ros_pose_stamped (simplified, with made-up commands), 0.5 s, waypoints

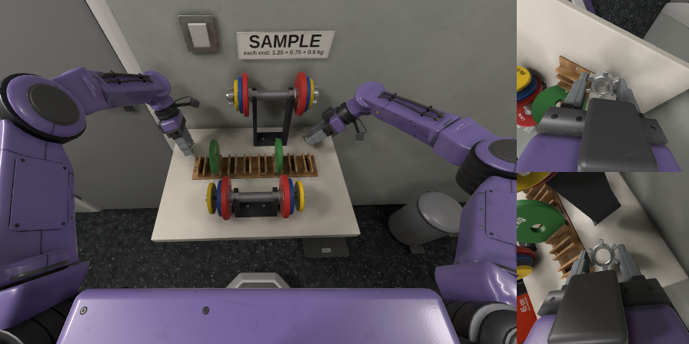R 616 -192 899, -1 63 -77, 91 -31 -27, 54. L 578 247 890, -26 -25 -93, 94 16 -31, 54. Base. Head 0 57. Camera 121 0 1439, 54 0 -84, 0 -100 0
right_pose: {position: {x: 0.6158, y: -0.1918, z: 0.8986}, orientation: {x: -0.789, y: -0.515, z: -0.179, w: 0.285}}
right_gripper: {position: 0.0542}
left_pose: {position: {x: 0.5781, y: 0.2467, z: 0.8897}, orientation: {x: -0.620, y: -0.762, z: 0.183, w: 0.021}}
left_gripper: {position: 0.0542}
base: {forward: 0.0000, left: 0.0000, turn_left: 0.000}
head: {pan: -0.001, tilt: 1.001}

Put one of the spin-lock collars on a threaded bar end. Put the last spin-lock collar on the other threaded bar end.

right_pose: {position: {x: 0.4948, y: -0.1941, z: 0.9381}, orientation: {x: -0.792, y: -0.252, z: -0.199, w: 0.519}}
right_gripper: {position: 0.0441}
left_pose: {position: {x: 0.4736, y: 0.2300, z: 0.9293}, orientation: {x: -0.329, y: -0.820, z: 0.466, w: 0.053}}
left_gripper: {position: 0.0441}
